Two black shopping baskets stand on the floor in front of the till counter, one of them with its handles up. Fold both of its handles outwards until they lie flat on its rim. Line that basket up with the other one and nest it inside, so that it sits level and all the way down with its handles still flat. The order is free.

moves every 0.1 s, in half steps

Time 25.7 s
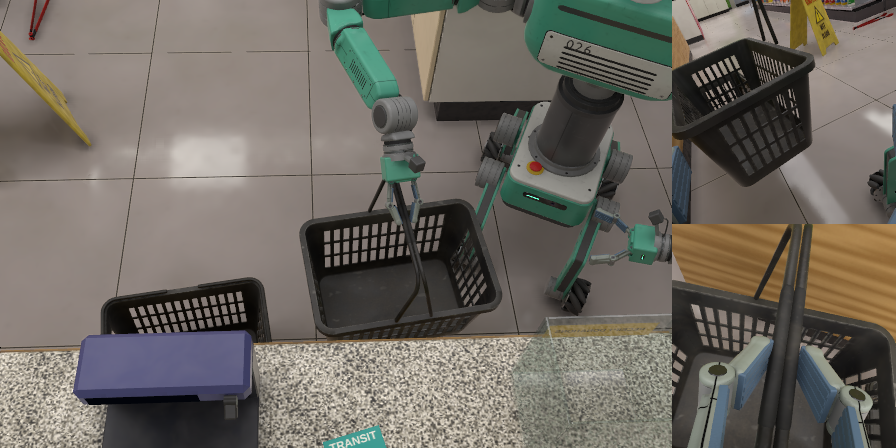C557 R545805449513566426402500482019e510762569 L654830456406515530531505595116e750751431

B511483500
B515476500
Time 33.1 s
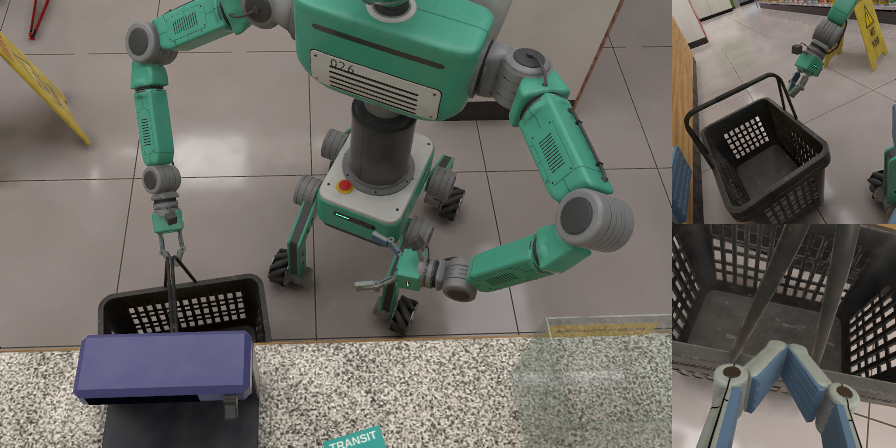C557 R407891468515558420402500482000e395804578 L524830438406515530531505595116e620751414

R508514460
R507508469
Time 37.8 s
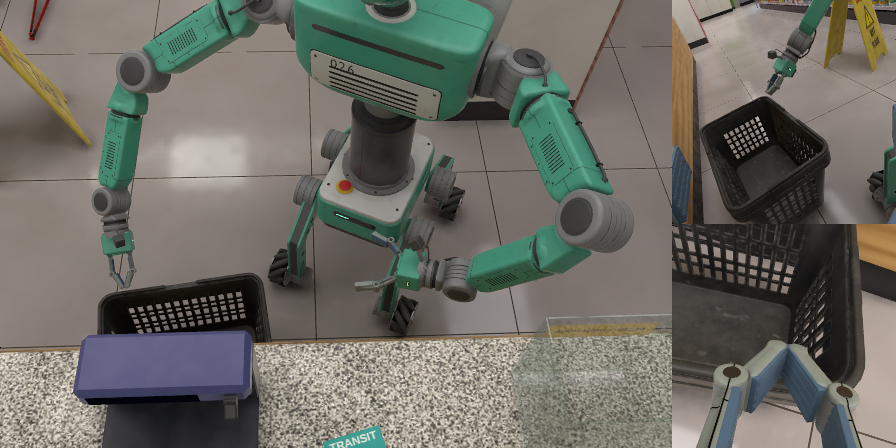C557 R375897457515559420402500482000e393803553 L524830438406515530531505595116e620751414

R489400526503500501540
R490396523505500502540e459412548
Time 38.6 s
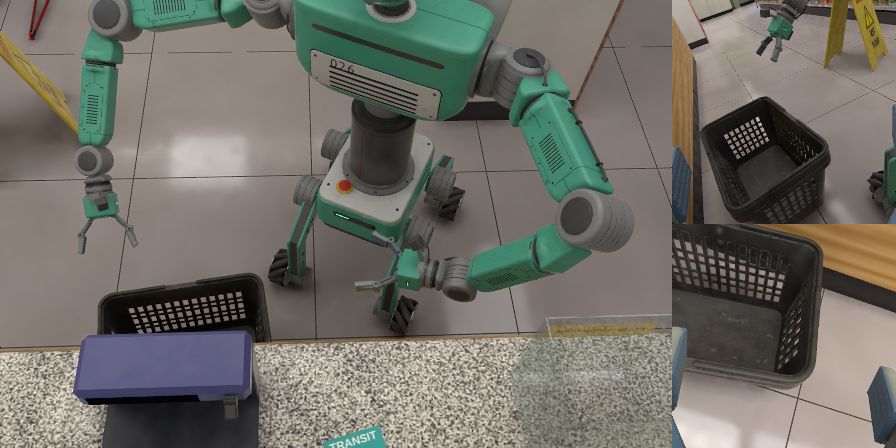C557 R372866465513564425402500482116e382774567 L524830438406515530531505595116e620751414

hold
hold
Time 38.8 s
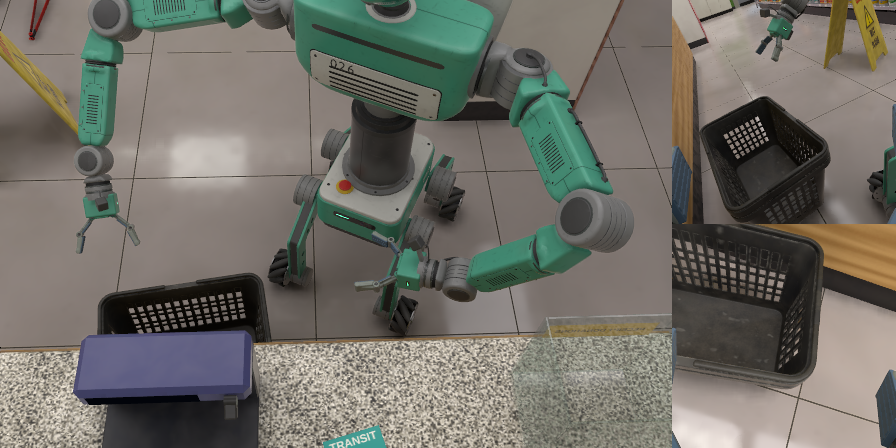C557 R372866465514564424402500482116e382774567 L524830438406515530531505595116e620751414

hold
hold
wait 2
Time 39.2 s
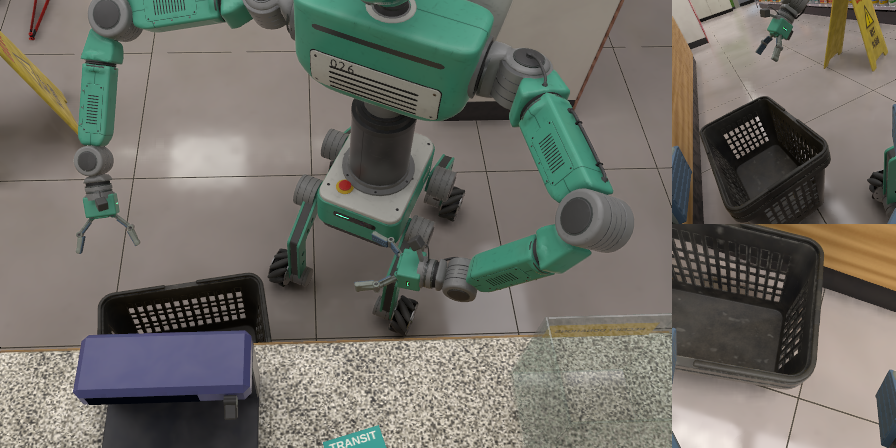C557 R372866465514564424402500482116e382774567 L524830438406515530531505595116e620751414

hold
hold
hold
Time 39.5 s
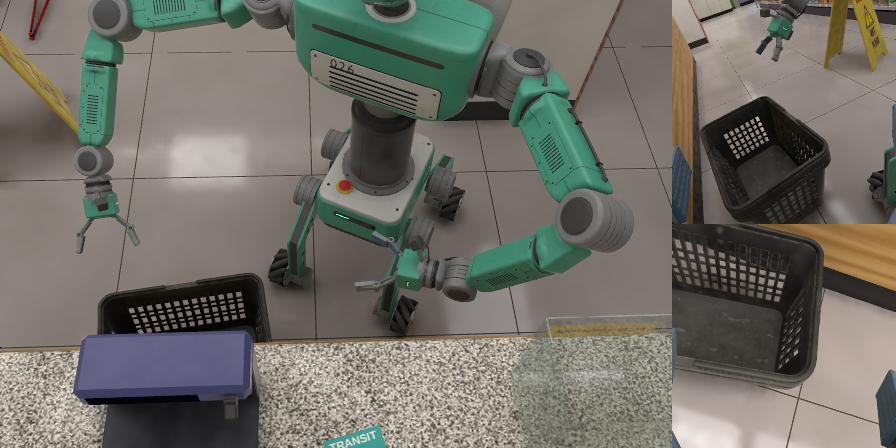C557 R372866465514564424402500482116e382774567 L524830438406515530531505595116e620751414

hold
hold
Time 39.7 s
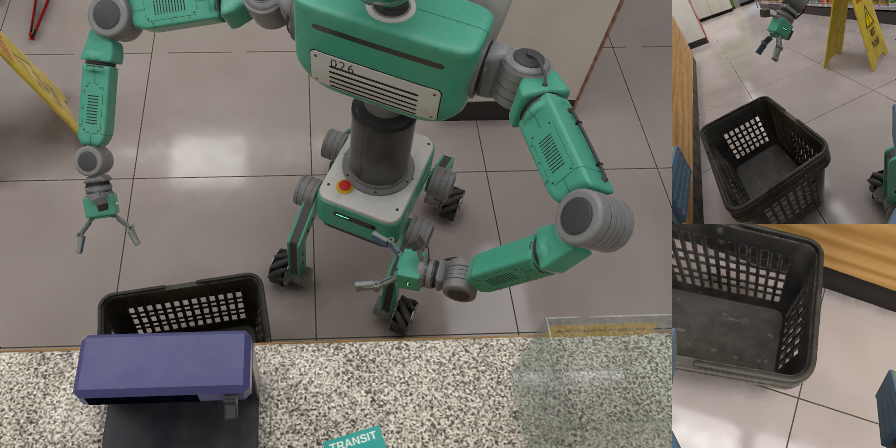C557 R372866465514564424402500482116e382774567 L524830438406515530531505595116e620751414

hold
hold
hold
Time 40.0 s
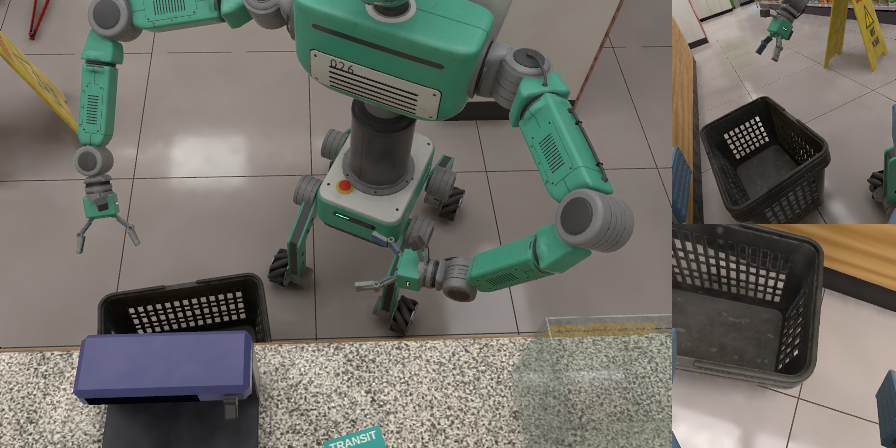C557 R372866465514564424402500482116e382774567 L524830438406515530531505595116e620751414

hold
hold
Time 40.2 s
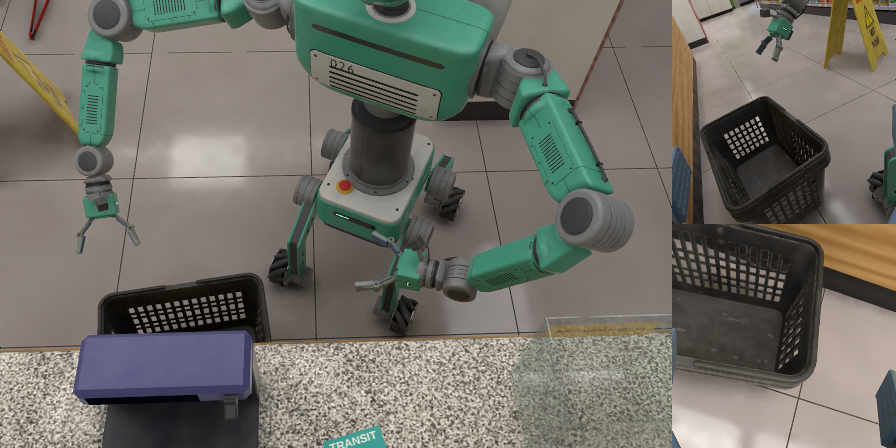C557 R372866465514564424402500482116e382774567 L524830438406515530531505595116e620751414

done
